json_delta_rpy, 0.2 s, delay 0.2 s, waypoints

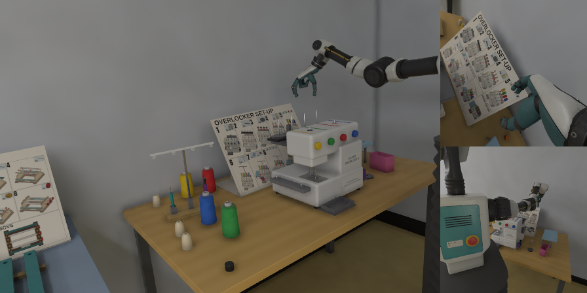R 472 -725 1092, 0 -2 -100, 97 -24 1, 69, tips 15 5 124, 24 88 126, 6 88 125, -10 41 66, -21 39 60. Base. Camera 605 914 1277, 18 -95 -25, -98 -16 -10

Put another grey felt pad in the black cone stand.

{"arm": {"position": {"x": 0.7, "y": 0.2, "z": 0.5}, "grip": 0.71, "thumb": {"thumb_x": 0.7, "thumb_y": 0.6, "thumb_z": 0.1}, "index": {"index_x": 0.0, "index_y": 0.1, "index_z": 0.0}, "little": {"little_x": 0.3, "little_y": 0.0, "little_z": 0.1}}, "base": {"forward": -42.8, "left": -67.0, "turn_left": 3.3}}
